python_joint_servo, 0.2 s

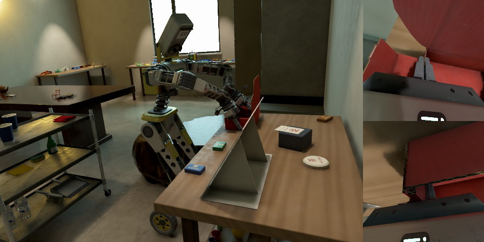R joints 91 29 -117 102 51 -58 88, 513 -104 22, 50 2 -86, -4 100 1, 10. L joints 77 37 -103 108 20 -69 -86, 544 133 56, 77 3 -64, 4 -100 0, 2. Torso joints 380. Base. Camera 872 -1549 537, -43 85 -30, 90 43 -8
right.servo_j([1.586, 0.509, -2.038, 1.776, 0.895, -1.015, 1.537])
right.gripper.move(0.010)
left.servo_j([1.350, 0.646, -1.801, 1.877, 0.356, -1.206, -1.493])
left.gripper.move(0.002)
torso.move(0.380)
base.move(0.000, 0.000, 0.000)

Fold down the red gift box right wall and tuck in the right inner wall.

right.servo_j([1.543, 0.505, -2.056, 1.738, 0.855, -0.988, 1.551])
right.gripper.move(0.008)
left.servo_j([1.342, 0.639, -1.807, 1.858, 0.361, -1.195, -1.494])
left.gripper.move(0.000)
torso.move(0.378)
